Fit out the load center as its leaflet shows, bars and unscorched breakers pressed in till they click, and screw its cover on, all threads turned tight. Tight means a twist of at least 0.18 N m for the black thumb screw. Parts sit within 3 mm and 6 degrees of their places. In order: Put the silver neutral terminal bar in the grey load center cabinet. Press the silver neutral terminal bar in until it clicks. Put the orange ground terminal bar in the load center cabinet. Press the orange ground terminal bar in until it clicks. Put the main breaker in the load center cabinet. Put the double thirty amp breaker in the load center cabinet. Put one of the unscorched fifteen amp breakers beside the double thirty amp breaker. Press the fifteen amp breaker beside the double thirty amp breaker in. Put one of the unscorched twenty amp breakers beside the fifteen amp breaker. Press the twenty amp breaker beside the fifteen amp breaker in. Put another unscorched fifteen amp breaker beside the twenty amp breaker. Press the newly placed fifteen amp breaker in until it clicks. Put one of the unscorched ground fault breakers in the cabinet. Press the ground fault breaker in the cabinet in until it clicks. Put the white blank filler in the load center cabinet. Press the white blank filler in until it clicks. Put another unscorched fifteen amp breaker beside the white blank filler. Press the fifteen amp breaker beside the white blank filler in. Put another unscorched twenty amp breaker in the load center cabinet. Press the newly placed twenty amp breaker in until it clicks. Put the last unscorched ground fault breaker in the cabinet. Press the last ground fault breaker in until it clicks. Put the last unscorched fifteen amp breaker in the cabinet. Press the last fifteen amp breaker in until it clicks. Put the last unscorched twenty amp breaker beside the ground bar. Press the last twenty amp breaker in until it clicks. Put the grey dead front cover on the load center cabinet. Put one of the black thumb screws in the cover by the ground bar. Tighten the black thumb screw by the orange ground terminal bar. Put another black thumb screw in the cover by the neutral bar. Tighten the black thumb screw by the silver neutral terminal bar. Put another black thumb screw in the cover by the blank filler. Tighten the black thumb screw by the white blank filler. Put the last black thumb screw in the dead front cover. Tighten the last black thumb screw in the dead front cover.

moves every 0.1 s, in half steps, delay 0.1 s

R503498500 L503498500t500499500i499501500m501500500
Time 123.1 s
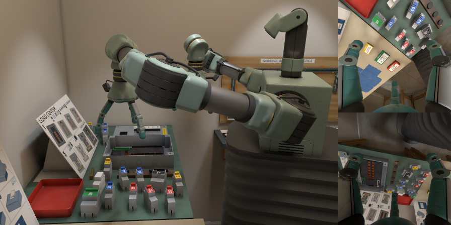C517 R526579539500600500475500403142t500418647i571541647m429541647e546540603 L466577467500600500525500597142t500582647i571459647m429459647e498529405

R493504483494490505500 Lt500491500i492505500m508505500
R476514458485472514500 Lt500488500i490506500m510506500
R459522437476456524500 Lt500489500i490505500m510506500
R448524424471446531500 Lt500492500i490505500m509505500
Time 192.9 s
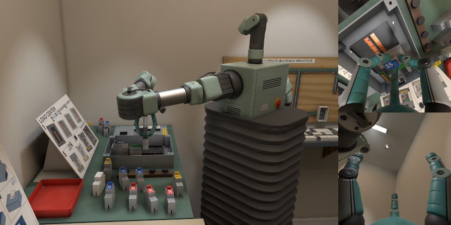C517 R601565641489401489472492596142t500418647i571541647m429541647e668643617 L474620562501599483507483402022t500518645i517491645m483490645e467568503

L498522499
hold
hold
hold
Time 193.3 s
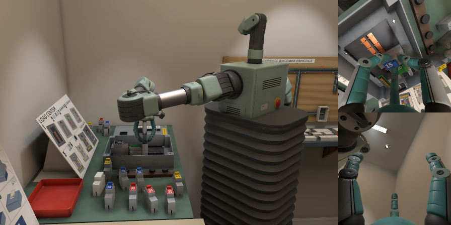C517 R601565641489401489472492596142t500418647i571541647m429541647e668643617 L474625561501599484507484402022t500517645i517490645m483490645e468570501

hold
L497498498501502498500
L494498498503504500500
L494504498
L498510499
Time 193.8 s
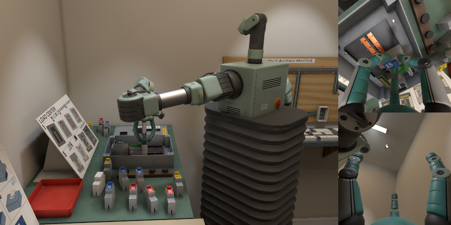C517 R601566641489401489472493596142t500418647i571541647m429541647e668643617 L473625561501599484506484401022t500517645i517490645m483490645e468570501

L501514498
L503512500500500500500
L502508501
hold
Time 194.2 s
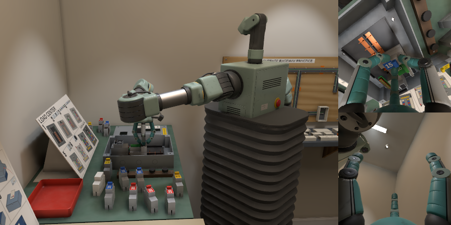C517 R601566641489401489472493596142t500418647i571541647m429541647e668643617 L472627561501599485506485401022t500517645i517490645m483490645e469571500

hold
L503496500
hold
hold
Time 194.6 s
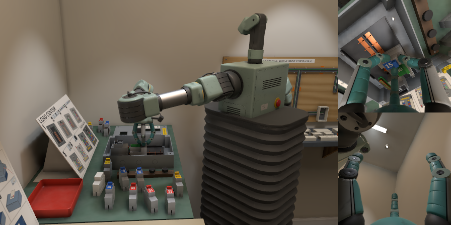C517 R601566641489401489472493596142t500418647i571541647m429541647e668643617 L472628561501599485506485401022t500517645i517490645m483490645e469571500

Lt500495498i491504496m509504496
Lt500499500i499500500m501500500
Lt500502500i501499500m499499500
Lt500503500i502499500m498499500
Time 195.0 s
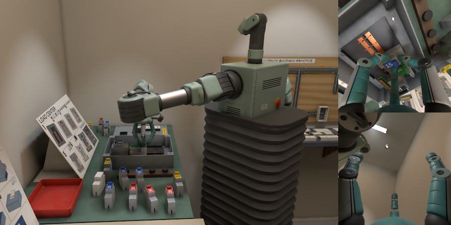C517 R601566641489401489472493596142t500418647i571541647m429541647e668643617 L472628561501599485506485401024t500518645i518489646m482490646e469571500

hold
Lt500502500
Lt500501500
hold
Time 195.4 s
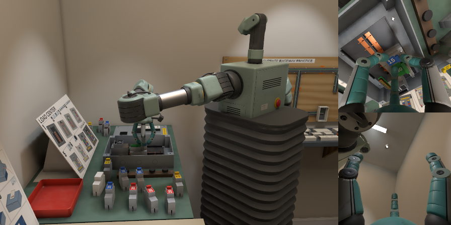C517 R601566641489401489472493596142t500418647i571541647m429541647e668643617 L472628561501599485506485401029t500522646i520489646m480489646e469571500

L504496498504500501500
L504496491514500500500
L503494485522500501500t500500499
L504490481526500501500
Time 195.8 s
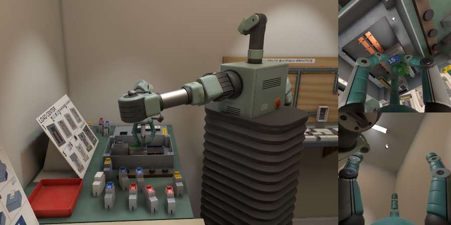C517 R601566641489401489472493596142t500418647i571541647m429541647e668643617 L472628560501600491506491401029t500522645i520489646m480489646e471568495

L518490485523498502500t500501500i501499500m499499500
L542492496513496502500t500502502i502499501m498499501
L551504504
L538518505t500502501
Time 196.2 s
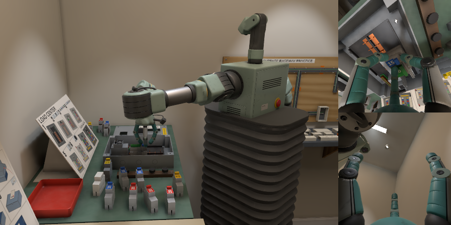C517 R601565641489401489472492596142t500418647i571541647m429541647e668643617 L477627559500600500507500400032t500524646i521488646m479488646e474564489

L518526503
L506528499
L502528497m498497502
L503526495497500498500m496496504
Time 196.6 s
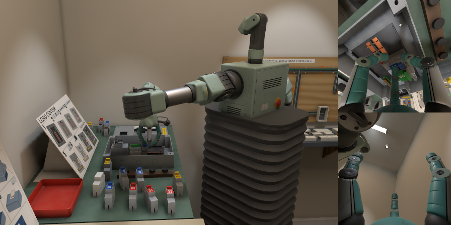C517 R601566641489401489472492596142t500418647i571541647m429541647e668642617 L478629560498600501507502400031t500525647i521488647m481491642e474565489

Lm496495505
Lm495494507
Lm494493508
Lm493492508
L509518494m492491509
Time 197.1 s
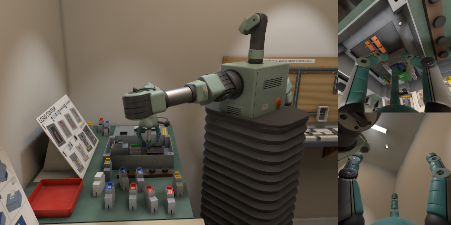C517 R601566641489401489472493596142t500418647i571541647m429541647e668643617 L478630560497600502508502400031t500525647i521488647m481491642e474565489

L509504494m491490509
L511488495m490490509
L509472494m490489507
L506458499
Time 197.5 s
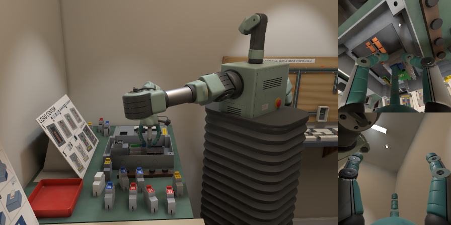C517 R601566641489401489472493596142t500418647i571541647m429541647e668643617 L479627559499600500508501400036t500525647i521488647m476485650e474565489

L503444500m497496501
L504442498m504504497
L504456498m506506496
Lm505505496
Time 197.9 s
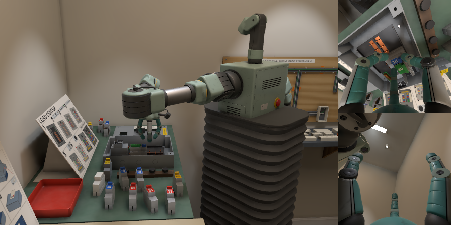C517 R601565641489401489472493596142t500418647i571541647m429541647e668643617 L479620559500600500507500400037t500525647i521488647m475483650e474563490

hold
hold
hold
hold
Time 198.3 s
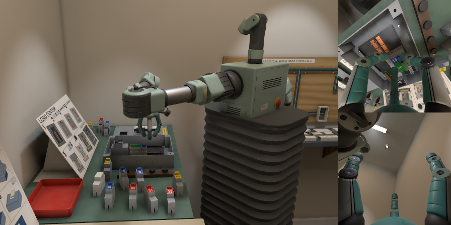C517 R601565641489401489472493596142t500418647i571541647m429541647e668643617 L479618559500600500507500400034t500525647i521488647m478487647e474563490

B497498505
B488494518
B476488536
B466482550
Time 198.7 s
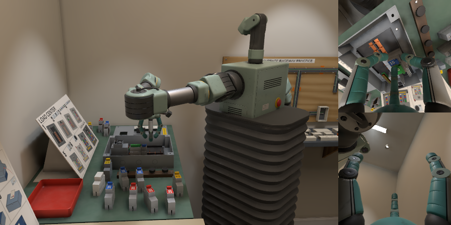C517 R600566641489401489469493595142t500418647i571541647m429541647e669642618 L482619554501600499511499401034t500525647i521488647m478487647e478563486

B460478559
B459478560
B464481553
B473486540
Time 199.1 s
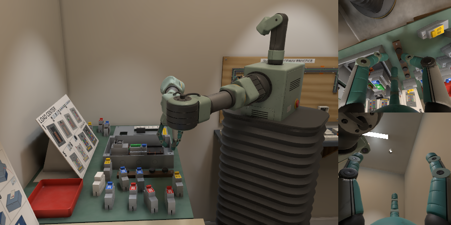C517 R609565633492401487453492588142t500418647i571541647m429541647e678642623 L507618528499600500528500404034t500525647i521488647m478487647e510562462

B486492522
hold
hold
hold
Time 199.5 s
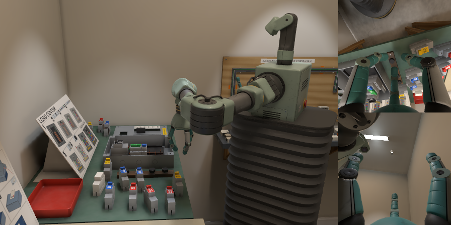C517 R610566632492401487448493585142t500418647i571541647m429541647e680643627 L514618522500600500533500406034t500525647i521488647m478487647e526563453

hold
hold
hold
hold
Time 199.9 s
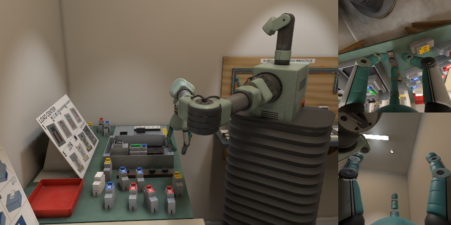C517 R610565632492401487448492585142t500418647i571541647m429541647e680643626 L513618521500600500533500406034t500525647i521488647m478487647e526563453

hold
hold
hold
hold
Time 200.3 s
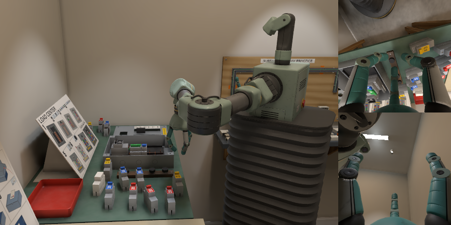C517 R609566632492401487448493585142t500418647i571541647m429541647e680643627 L513618522500600500533500406034t500525647i521488647m478487647e526563453

L501496498t500501500i501499500m499500500
L491498489500508500500t500502500i503499500m498499500
L477500474500522500500i502499500
L461504458500558500500
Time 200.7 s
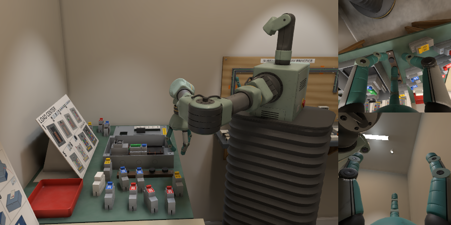C517 R610566632492401487448493585142t500418647i571541647m429541647e680643626 L511618520500600500529500404038t500527647i523487647m477486647e527562452

L451504448500594500500m499500500
L447504443500620500500
L450504445499630502500
L451504448499634502500
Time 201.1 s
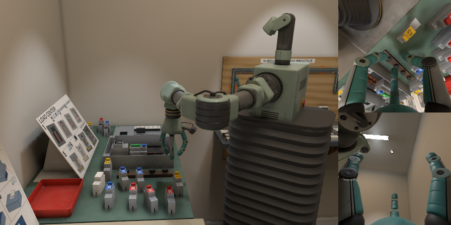C517 R609565632492401487448492585142t500418647i571541647m429541647e680643626 L503619512500600500478500402038t500527647i523487647m476486647e531558449

L454504451499636502500
L452502449500636500500
L454502451500636500500
L452502449500636500500
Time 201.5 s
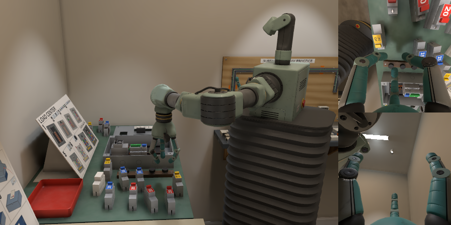C517 R609566632492401487448493585142t500418647i571541647m429541647e680643627 L494621502501600500411501455038t500527647i523487647m476486647e535554446

L453504452500636503500
L454504451500636503500
L454504451499636502500
L454502451499636502500
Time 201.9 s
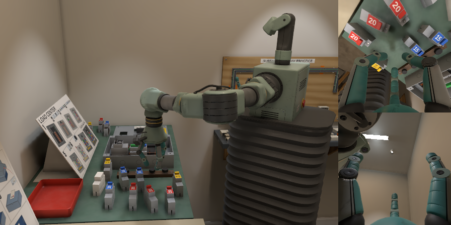C517 R609566632492401487448493585142t500418647i571541647m429541647e680643627 L487622495500600500403500523038t500527647i523487647m476486647e536553446

L453504452499636502500
L450506450500634500500
L449510447500632500500
L452514447500618500500
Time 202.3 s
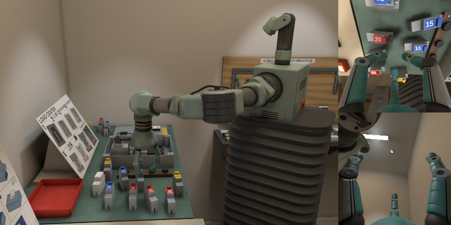C517 R609566632492401487448493585142t500418647i571541647m429541647e680643627 L477623485501600500456500590038t500527647i523487647m476486647e534554447

L459520454499586502500
L471522468499550502500
L485514482499522502500
hold
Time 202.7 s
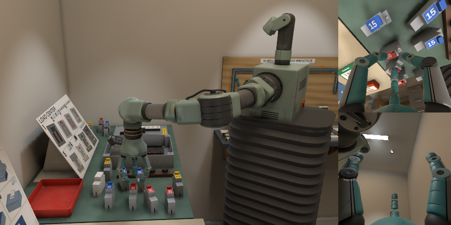C517 R609565632492401487448493585142t500418647i571541647m429541647e680643627 L471627479500600500492500600038t500527647i523487647m476486647e533556448

L501498498
hold
hold
L502516501500502500500
L500534500
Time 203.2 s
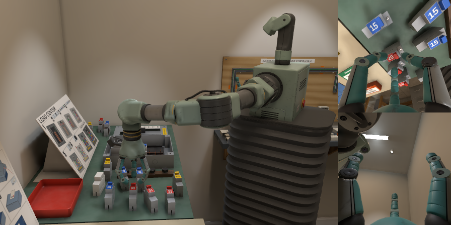C517 R609566632492401487448493585142t500418647i571541647m429541647e680642627 L470627479500600500494500600038t500527647i523487647m476486647e533556448

L502542501
L503536500t500496500i496502500m504502500
Lt500488500i490506500m510506500
L503506500t500491500i492504500m508505500
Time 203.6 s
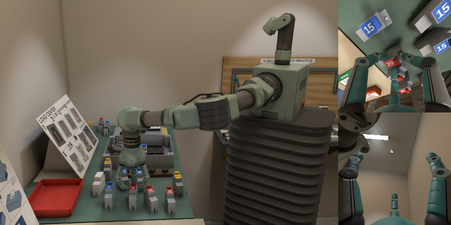C517 R609566632492401487448493585142t500418647i571541647m429541647e680643627 L470634479500600500495500600034t500525647i522488647m478487647e532559449

Lt500495498i493504497m506504497
Lt500492495i488507493m512506493
Lt500487493i481510489m518510489
L502494501
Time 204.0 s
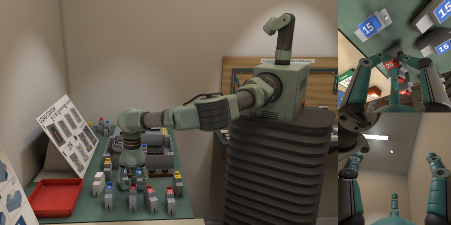C517 R609566632492401487448493585142t500418647i571541647m429541647e680643627 L470635478500600500495500600023t500519646i517491646m483491646e531559449

L503478502
L503454502
L503416500m517508491
L504386505502496501500
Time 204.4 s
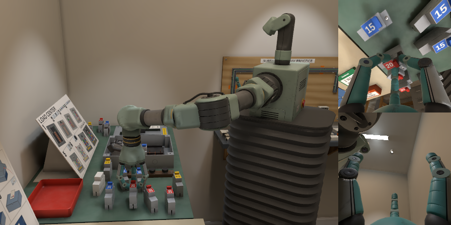C517 R609565632492401487448493585142t500418647i571541647m429541647e680643627 L470631479500600500494500600022t500518645i517491646m483491646e532558449

L509376533502472501500
L514386566503444502500
L519422594504412501500
L519456604506390502500
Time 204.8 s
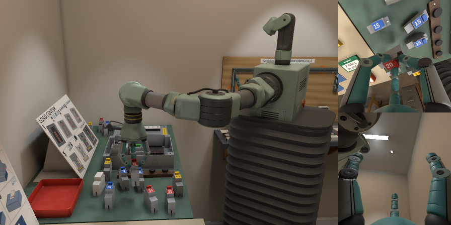C517 R610565632492401487448492585142t500418647i571541647m429541647e680642627 L471612485499600501475499597022t500518645i517491646m483491646e532556448

L520480607506376502500e463542528
L521490605505372503500e463542532
L522494608504366505500e454544544
L524496612503362507500e444554558
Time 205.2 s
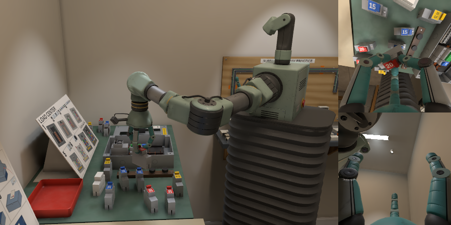C517 R609566632492401487448493585142t500418647i571541647m429541647e680642626 L474609505495600502413495549022t500518645i517491646m483491646e525564455

L521496615503362507500
L521496613501364508500
L521496613500366507500e433532592
L521496613498364506500e432508599
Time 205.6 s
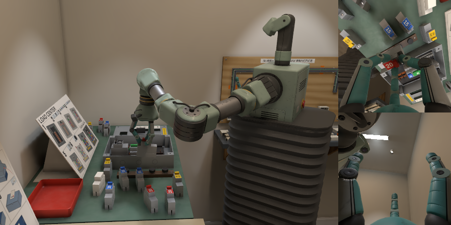C517 R609566632492401487448493585142t500418647i571541647m429541647e680643627 L477609522491600498402491481022t500518645i517491646m483491646e517571464

L520496614497364505500e432486606
L520496614495364507500e437470607
L520498617494364505500e441466615
L520500624495368504500m518507491e447466624
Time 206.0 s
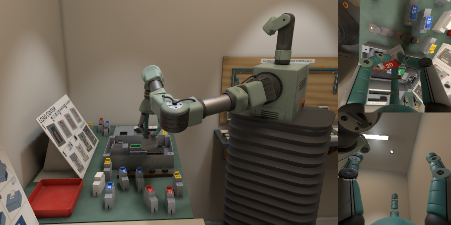C517 R609566632492401487448493585142t500418647i571541647m429541647e681642626 L480609541493599489445487418022t500518645i517491646m483491646e506571481

L517514622494382501500e457480624
L505548597496420502500e473500594
L495576563497456500500e487518560
L489580529e496526529
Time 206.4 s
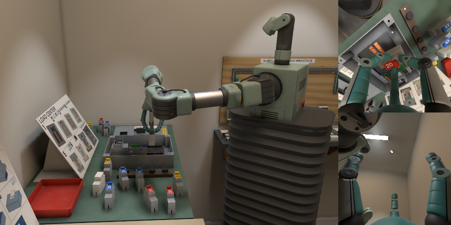C517 R609566632492401487448493585142t500418647i571541647m429541647e680643626 L482614560500599483502483401022t500518645i517491646m483490646e498567501

L490564510e500520510
L494536501e500510503
hold
L501500498502500501500
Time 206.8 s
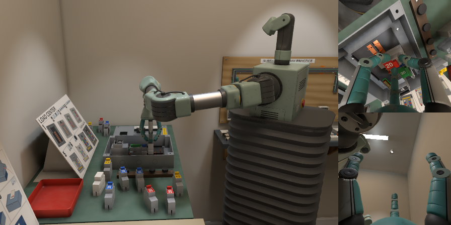C517 R609566632492401487448493585142t500418647i571541647m429541647e681643626 L480625562501599483507483402022t500518645i517491646m483490646e497570504

L503496500
hold
hold
L498498499
L494500498503498500500
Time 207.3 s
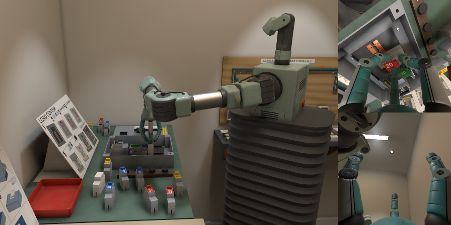C517 R610566632492401487448493585142t500418647i571541647m429541647e681643626 L480625562501599484507484402022t500518645i517491646m483490646e498570504

L493504500
L496510499
L500514500
L503514500
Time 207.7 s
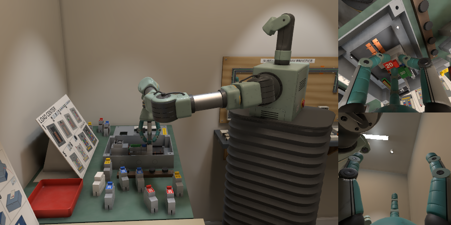C517 R609566632492401487448493585142t500418647i571541647m429541647e681643626 L479626562502599485508485401022t500518645i517491646m483490646e498571504

L503508500t500489495i481509489
hold
hold
hold
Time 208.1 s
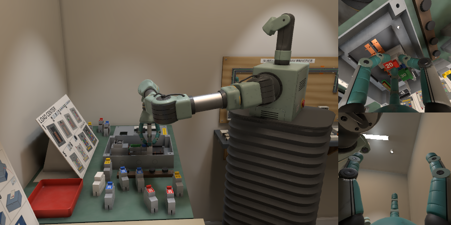C517 R609566632492401487448493585142t500418647i571541647m429541647e681643626 L479628562502599485508485401022t500518645i517491646m483490646e498572503

Lt500493497i487506494m512505495
Lt500498499i497501499m503501499
Lt500501500i501500500m499500500
Lt500502500i502499500m498499500
Lt500503500i502499500m497498500
